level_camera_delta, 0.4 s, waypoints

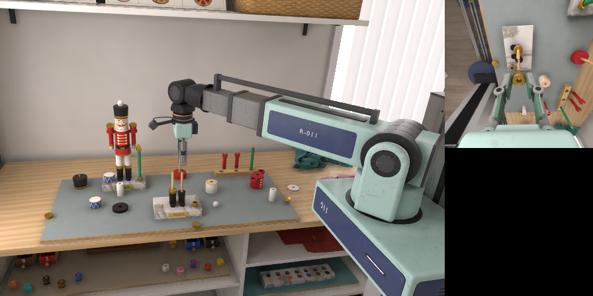R -104 496 1077, 0 100 0, -22 0 97, 27. Base. Camera 705, 2 38 92, 100 -6 0

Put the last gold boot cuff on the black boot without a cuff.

R501551500500500500473
